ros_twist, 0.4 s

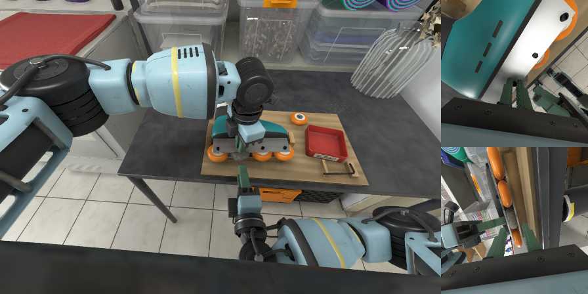R 434 -38 777, 98 11 -14, -14 0 -99, 34. L 510 -33 803, -1 0 -100, -90 -43 1, 9. Base. Camera 215 5 1208, 58 4 -81, 7 -100 0

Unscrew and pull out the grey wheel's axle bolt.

right_twist: {linear: {x: 0.000, y: 0.000, z: 0.000}, angular: {x: 0.00, y: 0.00, z: 0.00}}
right_gripper: {position: 0.034}
left_twist: {linear: {x: 0.000, y: 0.000, z: 0.000}, angular: {x: 0.00, y: 0.00, z: 0.37}}
left_gripper: {position: 0.000}
cmd_vel: {linear: {x: 0.000, y: 0.000}, angular: {z: 0.000}}
